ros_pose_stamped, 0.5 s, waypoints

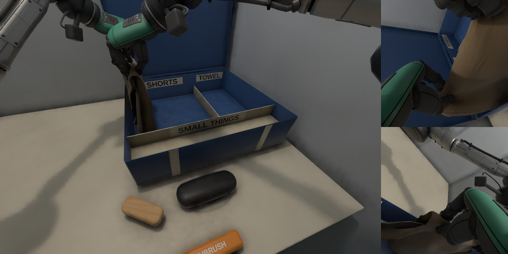R 601 156 237, 26 25 -93, -20 96 20, 2, tips 15 32 124, 22 49 125, 6 49 127, -13 49 123, -28 49 110. L 774 221 235, 52 18 -83, -36 93 -3, 1, tips 21 -36 124, 21 -53 126, 9 -51 127, -12 -48 122, -28 -49 109. Base. Head 0 22. Camera 238 0 374, 75 0 -66, 0 -100 0
right_pose: {position: {x: 0.6011, y: 0.1563, z: 0.2366}, orientation: {x: -0.085, y: 0.979, z: 0.116, w: 0.141}}
right_gripper: {position: 0.0020}
right_thumb: {thumb_x: 0.0146, thumb_y: 0.0322, thumb_z: 0.1241}
right_index: {index_x: 0.0215, index_y: 0.0491, index_z: 0.1253}
right_middle: {middle_x: 0.0058, middle_y: 0.0493, middle_z: 0.1270}
right_ring: {ring_x: -0.0127, ring_y: 0.0489, ring_z: 0.1228}
right_little: {little_x: -0.0280, little_y: 0.0492, little_z: 0.1095}
left_pose: {position: {x: 0.7740, y: 0.2211, z: 0.2349}, orientation: {x: -0.179, y: 0.941, z: 0.040, w: 0.285}}
left_gripper: {position: 0.0010}
left_thumb: {thumb_x: 0.0208, thumb_y: -0.0361, thumb_z: 0.1239}
left_index: {index_x: 0.0211, index_y: -0.0534, index_z: 0.1261}
left_middle: {middle_x: 0.0085, middle_y: -0.0509, middle_z: 0.1268}
left_ring: {ring_x: -0.0122, ring_y: -0.0475, ring_z: 0.1220}
left_little: {little_x: -0.0280, little_y: -0.0486, little_z: 0.1091}
base: {forward: 0.0000, left: 0.0000, turn_left: 0.000}
head: {pan: 0.001, tilt: 0.386}

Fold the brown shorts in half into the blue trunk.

right_pose: {position: {x: 0.6000, y: 0.1561, z: 0.2368}, orientation: {x: -0.084, y: 0.980, z: 0.115, w: 0.141}}
right_gripper: {position: 0.0000}
right_thumb: {thumb_x: 0.0198, thumb_y: 0.0674, thumb_z: 0.1074}
right_index: {index_x: 0.0185, index_y: 0.0287, index_z: 0.1144}
right_middle: {middle_x: 0.0048, middle_y: 0.0376, middle_z: 0.1198}
right_ring: {ring_x: -0.0130, ring_y: 0.0465, ring_z: 0.1213}
right_little: {little_x: -0.0279, little_y: 0.0491, little_z: 0.1095}
left_pose: {position: {x: 0.7745, y: 0.2222, z: 0.2338}, orientation: {x: -0.178, y: 0.940, z: 0.041, w: 0.286}}
left_gripper: {position: 0.0000}
left_thumb: {thumb_x: 0.0198, thumb_y: -0.0690, thumb_z: 0.1073}
left_index: {index_x: 0.0190, index_y: -0.0326, index_z: 0.1167}
left_middle: {middle_x: 0.0047, middle_y: -0.0377, middle_z: 0.1192}
left_ring: {ring_x: -0.0125, ring_y: -0.0477, ring_z: 0.1216}
left_little: {little_x: -0.0279, little_y: -0.0485, little_z: 0.1091}
